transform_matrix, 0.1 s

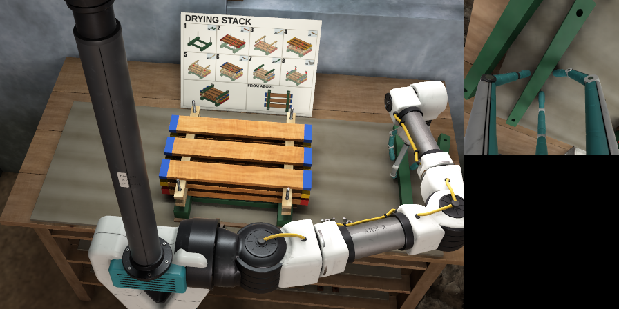R 539 -590 28, -1 0 -100, 0 100 0, 57, tips 0 -35 200, 30 17 200, -30 17 199. Base. Camera -393 -212 1302, 59 7 -81, 10 -99 -1
matrix: -1.000 -0.001 -0.005 0.539 -0.001 1.000 -0.004 -0.590 0.005 -0.004 -1.000 0.028; gripper: 0.057; thumb: 0.000 -0.035 0.200; index: 0.030 0.017 0.200; middle: -0.030 0.017 0.199
base: 0.000 0.000 0.000

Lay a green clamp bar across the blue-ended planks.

matrix: -1.000 -0.001 -0.005 0.539 -0.001 1.000 -0.004 -0.590 0.005 -0.004 -1.000 0.029; gripper: 0.039; thumb: 0.000 -0.024 0.200; index: 0.020 0.011 0.200; middle: -0.020 0.011 0.199
